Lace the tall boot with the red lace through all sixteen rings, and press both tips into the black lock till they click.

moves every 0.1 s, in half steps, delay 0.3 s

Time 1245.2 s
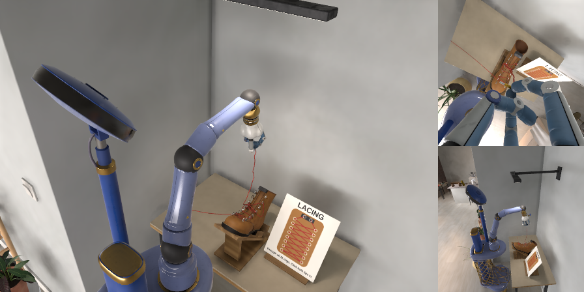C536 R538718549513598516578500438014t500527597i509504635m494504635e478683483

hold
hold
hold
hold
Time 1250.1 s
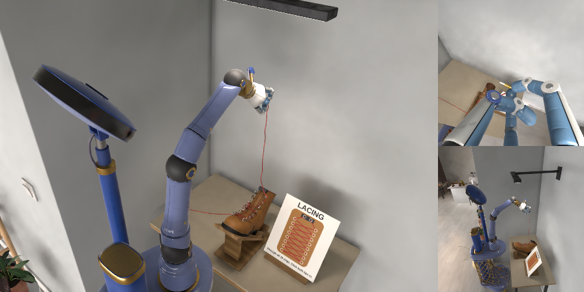C536 R546667551551563559577497437014t500527597i509504635m494504635e473680468

hold
hold
hold
hold
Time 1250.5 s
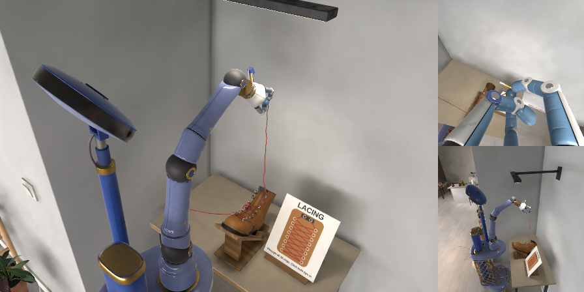C536 R546667551551563559577497437014t500527597i509504635m494504635e473680468

R486492516506498501500
R470484537513496501500
R453484556518494504500
R442488566520492505500
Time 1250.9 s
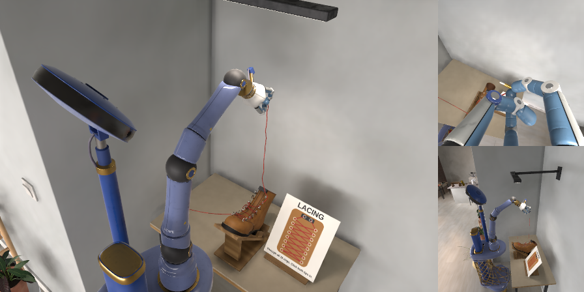C536 R545666552550562560578498437014t500527597i509504635m494504635e473680468

R437502568514492508500
R434516569507492514500
R437528568501492518500
R437532568501490518500
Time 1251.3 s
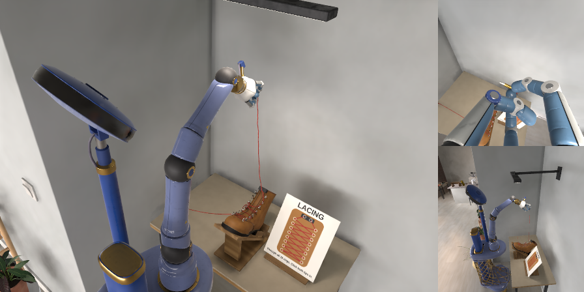C536 R533664565545556569580508441014t500527597i509504635m494504635e472680469

R438534564501490518500
R439540562500492520500
R449554554492494518500
R462570545485494515500
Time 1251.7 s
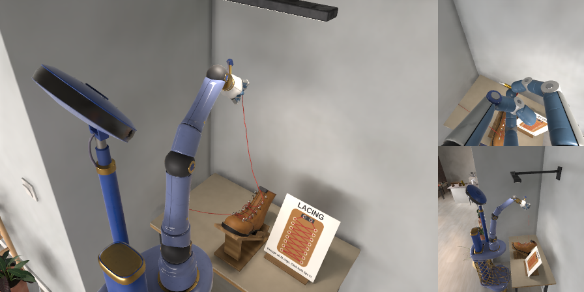C536 R518671581531562572582521447014t500527597i509504635m494504635e472681476

R480584530478496514500
R493592516473500512500
R498594510471500511500
R500596509471500511500
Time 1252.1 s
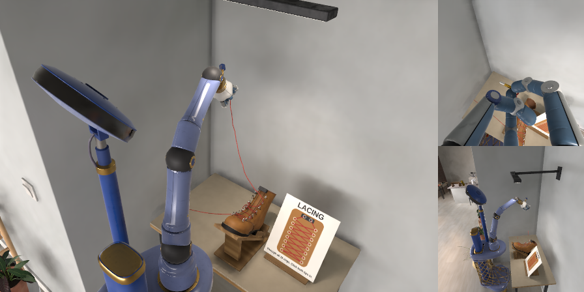C536 R511688590522573565581523446014t500527597i509504635m494504635e472683483

R503596508471500511500e503518547
R505596504469500510500
R509596500470498508500
R517594492472500509500
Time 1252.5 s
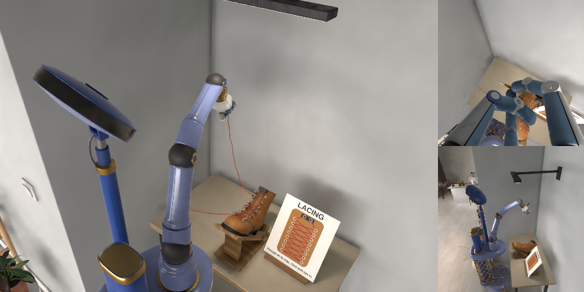C536 R511706591517585550579518442014t500527597i509504635m494504635e473686491

R519594487474500510500
R520594485474500510500
R522594486472500509500
R522594486473500507500
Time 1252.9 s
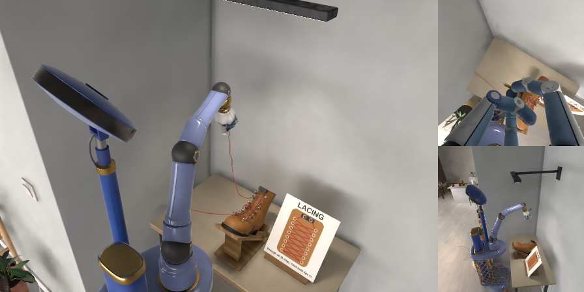C536 R513727590510595531579511439014t500527597i509504635m494504635e475690499

R521594487474500508500
R520588485474500508500
R517572488480500506500
R512550492485500504500
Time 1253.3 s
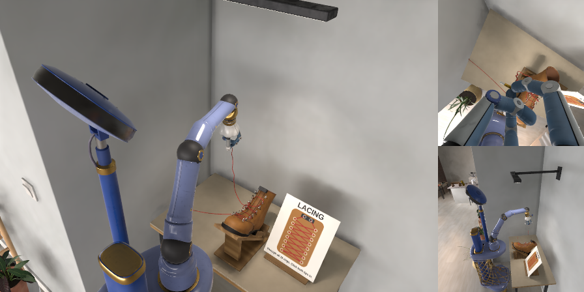C536 R518747586504599512578504438014t500527597i509504635m494504635e479696507

R504524495
R501508498
hold
hold
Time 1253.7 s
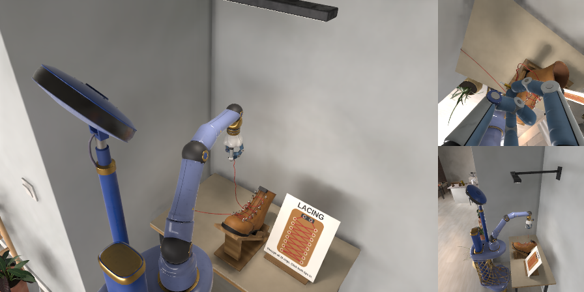C536 R520759584500600500578500438014t500527597i509504635m494504635e482701513

hold
hold
hold
hold
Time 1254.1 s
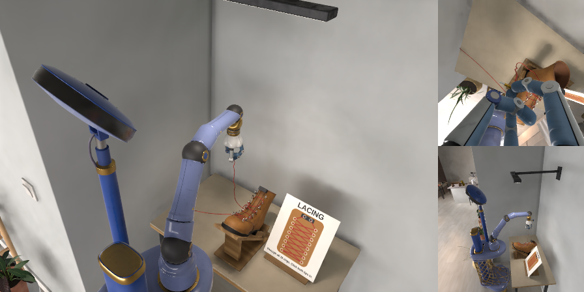C536 R520759584500600500578500438014t500527597i509504635m494504635e481700513

hold
hold
hold
hold
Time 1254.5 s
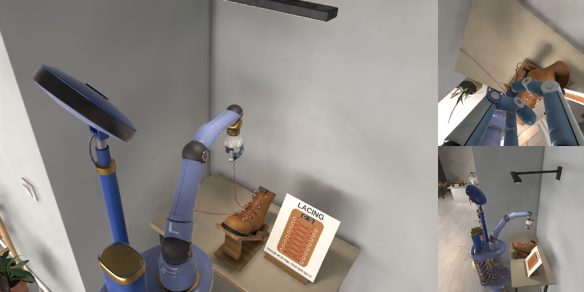C536 R520759584500600500578500438014t500527597i509504635m494504635e481700513

hold
hold
hold
R505508494510500493500
